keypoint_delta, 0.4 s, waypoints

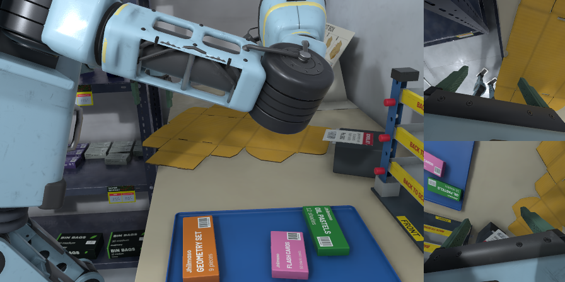R 143 253 789, 0 100 0, -57 1 82, 110. L -208 365 1181, 0 100 0, 93 0 -37, 110. Base. Camera 454, -2 40 92, 100 5 0

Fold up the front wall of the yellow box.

R494508518491500521508498484 L499507497463499518537499487 B500500500
